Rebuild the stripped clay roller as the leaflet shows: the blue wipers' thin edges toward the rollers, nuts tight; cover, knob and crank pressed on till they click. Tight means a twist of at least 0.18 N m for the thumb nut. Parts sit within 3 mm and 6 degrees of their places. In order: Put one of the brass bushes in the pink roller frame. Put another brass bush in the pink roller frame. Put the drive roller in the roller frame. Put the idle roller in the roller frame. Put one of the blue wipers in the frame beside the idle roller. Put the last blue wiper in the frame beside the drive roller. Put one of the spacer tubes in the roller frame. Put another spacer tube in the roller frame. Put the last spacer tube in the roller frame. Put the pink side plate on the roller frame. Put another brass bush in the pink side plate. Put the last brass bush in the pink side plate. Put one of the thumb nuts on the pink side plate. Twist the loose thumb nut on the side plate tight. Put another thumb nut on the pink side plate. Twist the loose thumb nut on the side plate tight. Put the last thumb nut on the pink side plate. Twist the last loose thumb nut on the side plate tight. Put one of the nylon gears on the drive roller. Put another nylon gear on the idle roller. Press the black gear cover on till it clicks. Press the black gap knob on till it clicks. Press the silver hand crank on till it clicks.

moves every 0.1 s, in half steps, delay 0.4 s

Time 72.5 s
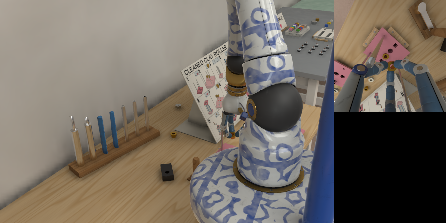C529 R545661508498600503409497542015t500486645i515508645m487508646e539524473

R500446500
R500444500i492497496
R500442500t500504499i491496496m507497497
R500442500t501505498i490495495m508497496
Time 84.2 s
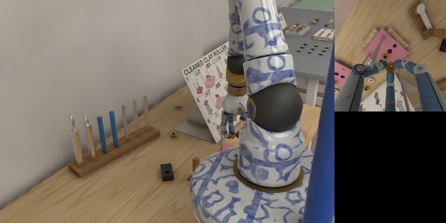C529 R545661508498600503409497542019t500484646i516509646m484509646e541523473

R500538500
R501548502
R501550502
R500550500
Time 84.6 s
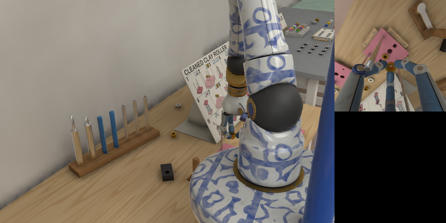C529 R545662508497600503409496542019t500484646i516509646m484509646e541524474

R500548500
R498538501
R500528500
R499514498
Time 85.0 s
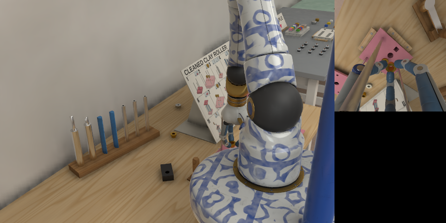C529 R545671508498600503409497542019t500484646i516509646m484509646e543530482

R500504500
hold
hold
hold
